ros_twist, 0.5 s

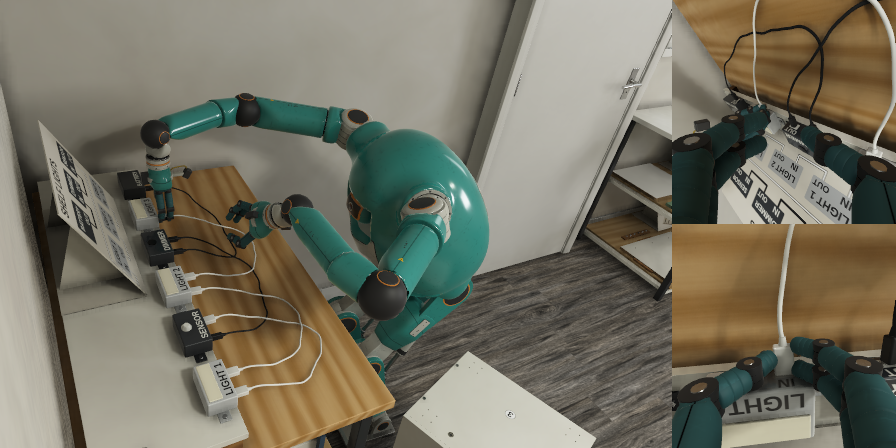R 654 -159 70, -3 8 -100, -13 99 8, 11, tips 0 -14 144, 12 13 146, -12 13 146. L 503 32 147, 46 -65 -61, 26 75 -60, 29, tips 0 23 145, 12 -23 147, -12 -23 147. Base. Camera 744 1146 985, -35 -74 -57, -93 34 13

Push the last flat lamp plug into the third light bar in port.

right_twist: {linear: {x: -0.001, y: 0.000, z: -0.001}, angular: {x: 0.00, y: 0.00, z: 0.00}}
right_gripper: {position: 0.018}
right_thumb: {thumb_x: 0.000, thumb_y: -0.092, thumb_z: 0.061}
right_index: {index_x: 0.000, index_y: 0.080, index_z: 0.046}
right_middle: {middle_x: 0.000, middle_y: 0.079, middle_z: 0.043}
left_twist: {linear: {x: 0.000, y: 0.000, z: 0.000}, angular: {x: 0.00, y: 0.00, z: 0.00}}
left_gripper: {position: 0.029}
left_thumb: {thumb_x: 0.000, thumb_y: 0.000, thumb_z: 0.000}
left_index: {index_x: 0.000, index_y: 0.000, index_z: 0.000}
left_middle: {middle_x: 0.000, middle_y: 0.000, middle_z: 0.000}
cmd_vel: {linear: {x: 0.000, y: 0.000}, angular: {z: 0.000}}
